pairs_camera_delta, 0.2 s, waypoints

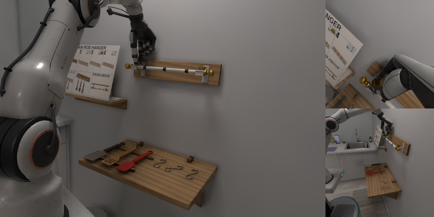R -123 -241 1059, -7 98 20, 34 -17 92, 7, tips 24 46 177, 23 86 178, 9 63 98, -14 59 88, -30 58 79. Base. Camera 448, 7 -98 -20

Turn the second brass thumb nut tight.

position x=-2 y=-1 z=+0 rotation rx=+0.0 ry=+0.0 rz=+0.1 grip=+3 thumb thumb_x=+1 thumb_y=-3 thumb_z=+0 index index_x=-1 index_y=+3 index_z=+0 middle middle_x=+0 middle_y=+0 middle_z=-1 ring ring_x=+0 ring_y=+0 ring_z=-1 little little_x=+0 little_y=+0 little_z=+0 | base forward=+0 left=+0 turn_left=+0.0
